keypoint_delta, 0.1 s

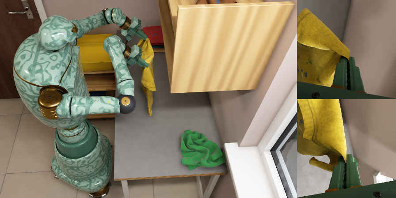R -16 1005 1017, 72 69 4, 69 -72 3, 3. L -24 1002 1236, 72 69 5, 69 -72 3, 2. Base. Camera 2193, 0 78 62, 100 0 0

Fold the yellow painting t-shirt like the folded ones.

R503479488524474503514477502 L501480488516475502526472503 B500500500
